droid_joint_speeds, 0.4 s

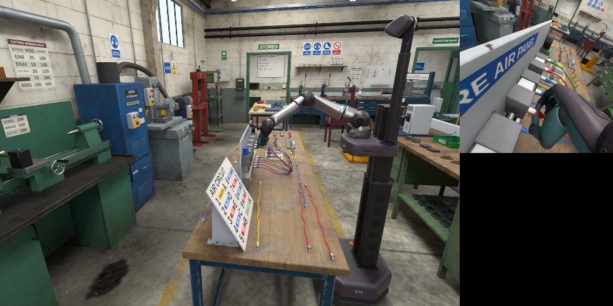R joints 17 70 55 70 86 -85 -34, 699 -5 205, 29 -1 -96, -3 -100 0, 1, tips 18 35 107, 18 56 109, 7 46 63, -10 43 56, -22 42 51. Torso joints 881. Base. Camera 596 1656 709, 17 -94 -31, -99 -17 -2

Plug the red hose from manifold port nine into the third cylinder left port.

[-0.01, 0.01, 0.00, -0.04, 0.00, 0.00, -0.02, 0.95, -0.010, -0.072, 0.045, -0.018, 0.075, 0.053, 0.000, 0.000, 0.000, 0.000, 0.000, 0.000, 0.000, 0.000, 0.000, 0.000, -0.001, 0.000, -0.001]
